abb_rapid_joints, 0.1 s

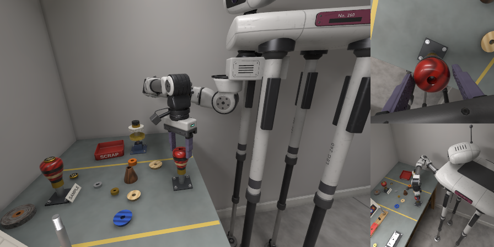R joints 14 96 -73 140 -73 96 -108, 402 250 139, 0 0 -100, 82 -57 0, 66. Torso joints 636. Base. Camera 300 753 421, 15 -93 -33, -99 -16 -2
MoveAbsJ [13.9,96.0,-73.2,139.9,-73.0,95.8,-107.7], vmax, fine, tool0;
g_MoveTo 66.0;
Set_torso [636.4];
Set_base [0.0,0.0,0.0];

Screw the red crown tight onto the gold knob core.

MoveAbsJ [13.9,96.1,-73.1,139.9,-72.9,95.8,-107.2], vmax, fine, tool0;
g_MoveTo 46.0;
